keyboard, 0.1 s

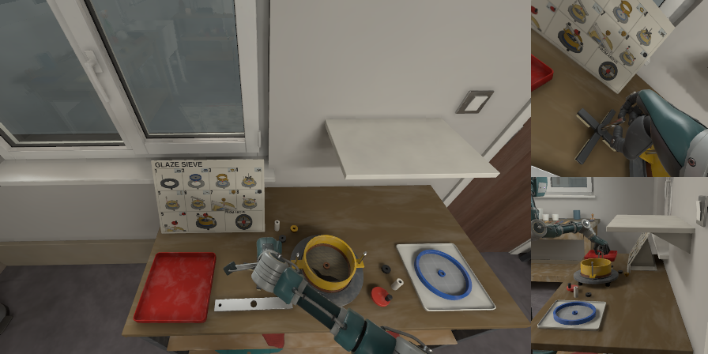R -6 732 341, 1 100 7, -3 -7 100, 6, tips 17 31 106, 19 59 108, 6 45 63, -10 43 56, -22 41 51. Base. Camera 821, 0 71 71, 100 0 0

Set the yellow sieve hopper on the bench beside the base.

> r12 z11 middle 0 0 3 ring 0 0 2 little 0 -1 2
